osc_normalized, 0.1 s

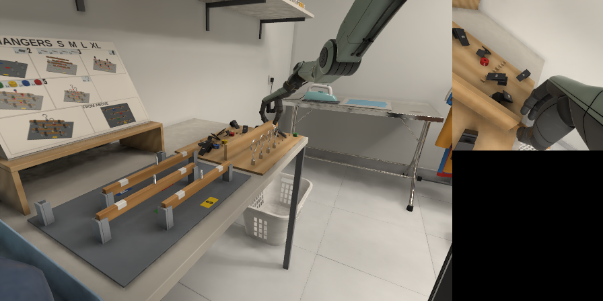R 670 -378 58, 0 1 -100, 97 26 0, 24, tips 20 35 149, 30 78 150, 8 78 150, -13 49 79. Base. Camera -43 576 346, 68 -64 -36, -68 -74 2

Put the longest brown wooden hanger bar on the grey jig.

[0.002, -0.001, -0.049, 0.000, 0.000, 0.000, 0.58, 0.000, 0.000, 0.000, 0.000, 0.000, 0.000, 0.000, 0.000, 0.000, 0.000, 0.000, 0.000, 0.000, 0.000, 0.000]
